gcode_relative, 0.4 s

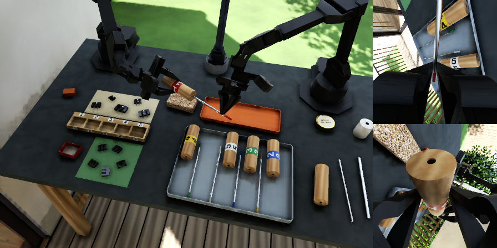R 325 -91 152, -32 80 -50, -55 27 79, 39. L 412 93 166, 62 -14 -77, -68 38 -63, 5. Camera 1032 135 833, -62 -16 -77, -26 96 1

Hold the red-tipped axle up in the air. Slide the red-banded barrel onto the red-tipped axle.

T1 G91 G1 X29.4 Y56.5 Z2.4 A0.2 B0.1 C0.0 S34.2
T2 G91 G1 X0.0 Y0.0 Z0.0 A0.0 B0.0 C0.0 S0.1
